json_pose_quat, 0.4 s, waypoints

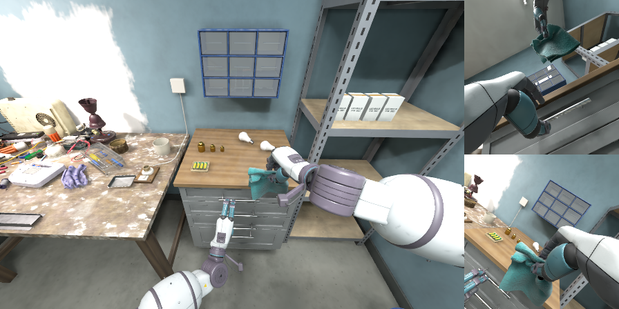R 656 -141 997, 46 9 -88, 86 19 47, 2, tips 35 47 154, 30 73 156, 6 64 153. L 710 5 728, 97 -18 -13, -13 2 -99, 45, tips 21 -25 153, 29 -91 155, 6 -91 155. Base. Head 0 37. Camera 224 0 1403, 80 0 -60, 0 -100 0
{"right": {"position": [0.656, -0.141, 0.997], "rotation": [0.153, 0.608, 0.757, 0.185], "gripper": 0.002, "thumb": [0.035, 0.047, 0.154], "index": [0.030, 0.073, 0.156], "middle": [0.006, 0.064, 0.153]}, "left": {"position": [0.710, 0.005, 0.728], "rotation": [0.420, -0.481, 0.578, -0.508], "gripper": 0.045, "thumb": [0.021, -0.025, 0.153], "index": [0.029, -0.091, 0.155], "middle": [0.006, -0.091, 0.155]}, "base": [0.000, 0.000, 0.000], "head": [0.000, 0.648]}

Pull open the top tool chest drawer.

{"right": {"rotation": [0.153, 0.607, 0.758, 0.185], "gripper": 0.000, "thumb": [0.024, 0.062, 0.149], "index": [0.030, 0.058, 0.151], "middle": [0.007, 0.062, 0.152]}, "left": {"position": [0.714, 0.003, 0.727], "rotation": [0.422, -0.484, 0.576, -0.506], "gripper": 0.044, "thumb": [0.021, -0.027, 0.153], "index": [0.029, -0.089, 0.155], "middle": [0.006, -0.089, 0.155]}}
